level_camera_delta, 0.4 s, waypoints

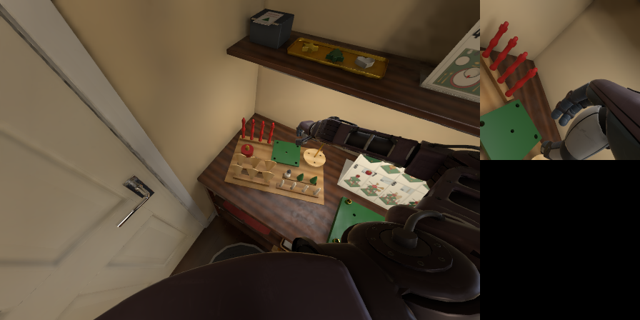R 250 513 439, 9 99 13, -10 -12 99, 28, tips 13 19 105, 20 59 106, 5 59 105, -9 33 56, -18 32 51. Base. Camera 779, 0 84 54, 100 0 0

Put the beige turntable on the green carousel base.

R600520554511538496492t500504499i500497499m500498499r500500498l500500499 B500500500
